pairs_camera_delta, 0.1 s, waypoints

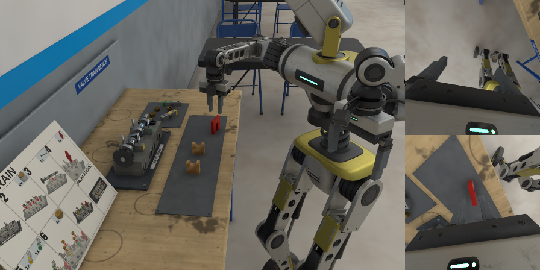R 51 -102 1451, 3 86 51, 89 21 -41, 31. L 325 53 787, 4 86 50, -46 -43 77, 110. Base. Camera 745, -4 -86 -50

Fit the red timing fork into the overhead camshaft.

R: position x=+0 y=+6 z=+3 rotation rx=+0.1 ry=+0.1 rz=+0.0 | L: position x=+0 y=+0 z=+0 | base forward=+0 left=+0 turn_left=+0.0
